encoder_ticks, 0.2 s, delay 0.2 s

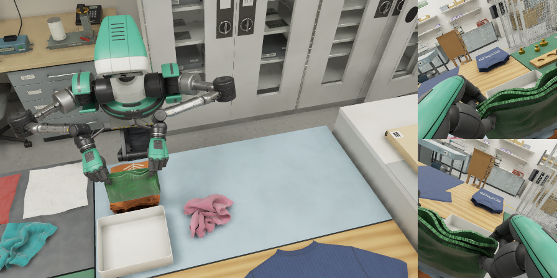R joints 104 54 -76 116 59 -62 67, 585 -91 1039, 26 32 -91, 95 7 30, 1, tips 15 37 123, 16 60 124, 7 45 63, -10 43 56, -22 42 51. L joints 126 49 -99 118 57 -63 90, 575 65 1037, 31 -27 -91, -95 -8 -30, 0, tips 15 -38 123, 16 -60 124, 6 -45 63, -10 -43 56, -22 -42 51. Torso joints 174. Base. Camera 1442 150 2077, -69 12 -71, 17 98 -1
3237,2668,1188,3366,2721,1347,2814,1,15,37,123,16,60,124,7,45,63,-10,43,56,-22,42,51,3485,2602,921,3396,2691,1330,3070,0,15,-38,123,16,-60,124,6,-45,63,-10,-43,56,-22,-42,51,174,0,0,2048

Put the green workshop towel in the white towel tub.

3238,2666,1188,3367,2720,1344,2816,0,17,49,119,18,46,119,7,44,63,-10,43,56,-21,42,51,3486,2607,921,3399,2691,1331,3069,0,16,-49,119,18,-46,120,6,-45,63,-10,-44,56,-21,-42,51,174,16,-34,2048
